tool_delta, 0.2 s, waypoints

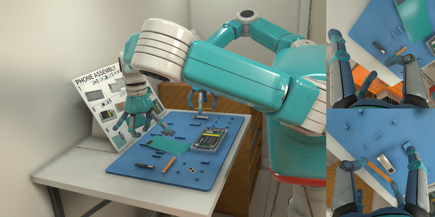R 133 420 1169, 0 100 0, -96 0 27, 76, tips 0 -44 123, 75 0 122, 0 45 123, -78 0 122. L -94 355 787, 1 100 -1, 42 0 91, 26, tips 0 20 111, 94 0 110, 0 -20 111, -96 0 109. Base. Camera 480, -3 33 94, 100 9 0

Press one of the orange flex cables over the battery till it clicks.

R536491491500500477485t500508499i500500500m500488498r500500499 L500500500500500500499t500500500i502500498m500500500r501500500 B500500500
